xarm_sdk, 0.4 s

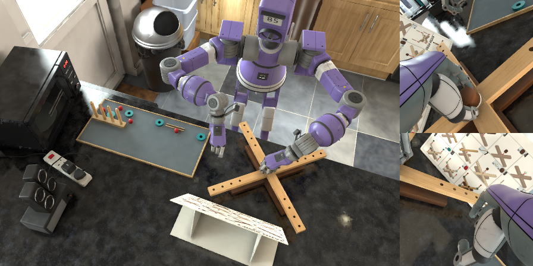R 538 -152 134, 0 0 -100, 99 17 0, 28, tips 16 18 107, 16 76 107, 6 44 74, -10 40 66. L 572 76 94, 0 0 -100, -34 94 0, 30, tips 15 -22 124, 24 -68 126, 6 -67 126, -10 -40 66. Base. Camera 1289 -107 1345, -56 -10 -82, -18 98 1
right.set_servo_cartesian([538.4, -152.4, 133.6, -179.9, -0.1, 99.9])
right.set_gripper_position(245)
right.move_thumb(15.9, 17.5, 106.9)
right.move_index(16.1, 76.5, 107.4)
right.move_middle(6.2, 43.9, 74.2)
right.move_ring(-10.0, 40.3, 65.9)
left.set_servo_cartesian([572.0, 75.5, 94.2, 179.9, 0.3, -159.8])
left.set_gripper_position(267)
left.move_thumb(15.2, -22.4, 124.4)
left.move_index(23.9, -67.7, 125.7)
left.move_middle(6.3, -67.5, 125.7)
left.move_ring(-10.3, -39.8, 66.3)
base.move(0.0, 0.0, 0.0)

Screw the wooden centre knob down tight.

right.set_servo_cartesian([538.4, -152.2, 133.6, -179.9, -0.1, 99.9])
right.set_gripper_position(243)
right.move_thumb(15.8, 17.4, 107.0)
right.move_middle(6.2, 43.9, 74.3)
right.move_ring(-10.0, 40.6, 65.4)
left.set_servo_cartesian([572.2, 76.2, 92.1, 179.9, 0.3, -167.3])
left.set_gripper_position(91)
left.move_thumb(19.5, -62.8, 108.1)
left.move_index(21.1, -47.0, 118.3)
left.move_middle(5.2, -48.0, 116.9)
left.move_ring(-10.3, -40.6, 62.1)
